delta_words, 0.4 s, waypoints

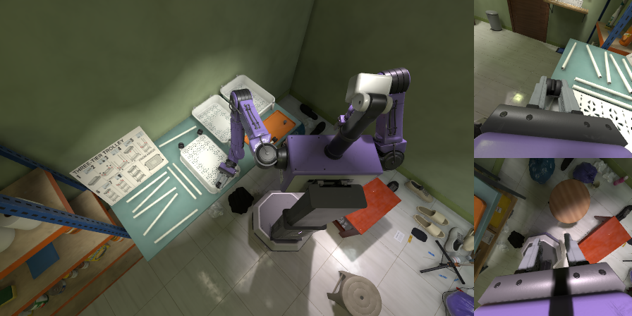R 601 1096 729, 0 98 18, 100 0 -1, 44. L -130 1155 392, -50 38 -78, -84 -1 54, 26. Base. Camera 1259, -2 90 44, 100 2 0

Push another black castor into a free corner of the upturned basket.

R left 3 up 1 tipaway 0 L left 1 down 12 near 1 tipaway 1 tipright 1 close 26 B500500500
